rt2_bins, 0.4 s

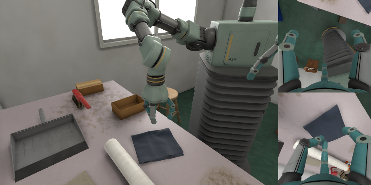R 455 -392 115, 1 0 -100, 58 81 1, 37, tips 0 -10 146, 52 30 146, -9 5 146. L 452 -29 301, 0 0 -100, 0 -100 0, 142, tips 0 82 147, 71 -41 147, -71 -41 147. Camera 940 -355 480, -87 -17 -46, -18 98 -2

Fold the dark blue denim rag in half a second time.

0 139 110 76 126 129 106 189 128 128 128 128 128 128 128 128 128 128 128 128 128 128 128 0 128 128 128 128 128 128 128 128 128
